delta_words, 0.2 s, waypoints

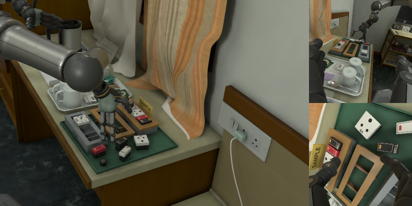R -50 822 1227, 48 85 19, -41 41 -81, 74, tips 0 -47 145, 23 103 129, 0 44 146, -23 103 129. L -424 643 1644, 64 7 -76, -75 -10 -65, 126, tips 0 76 145, 23 -74 147, 0 -74 147, -23 -74 147. Camera 927, 4 52 86, 100 -8 0

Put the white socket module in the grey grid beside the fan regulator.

R right 24 down 1 near 10 tipnear 9 ccw 13 tipright 5 open 1t500500500i500499500m500500500r500499500 L right 0 tipaway 0
